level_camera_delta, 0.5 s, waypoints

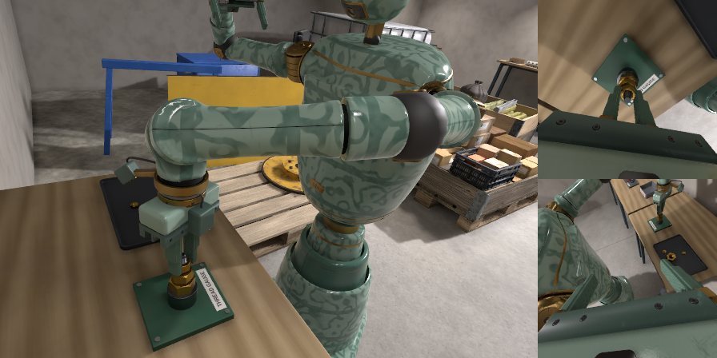R -57 88 928, 31 62 -72, -93 4 -37, 110. L -84 378 379, 1 100 -1, 50 0 87, 23. Camera 476, 6 50 86, 99 -13 0

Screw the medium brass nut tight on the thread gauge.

R499500500 L496498498501630499492
